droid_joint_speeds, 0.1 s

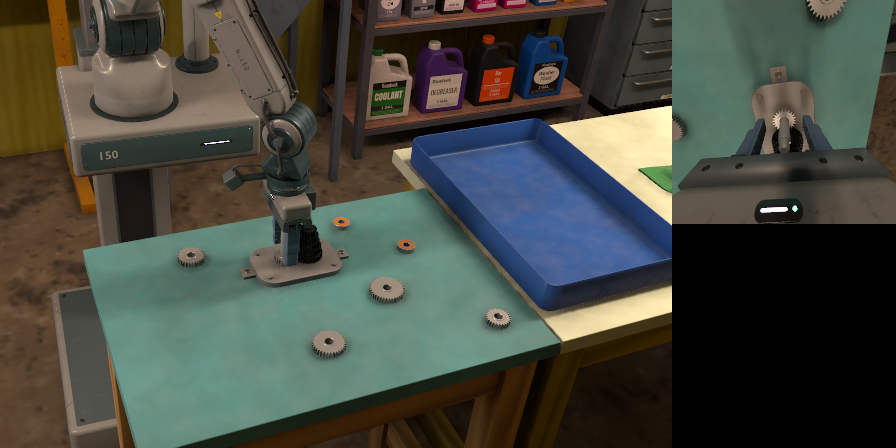R joints -2 40 26 117 -33 30 -38, 472 177 842, 0 1 -100, -100 -1 0, 53. Torso joints 534. Base. Camera 1510 -169 1676, -75 31 -58, 34 94 7

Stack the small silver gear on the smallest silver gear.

[0.25, -0.39, 0.33, -0.04, 0.33, 0.43, -0.23, 0.52, -0.001, 0.000, 0.000, 0.00]
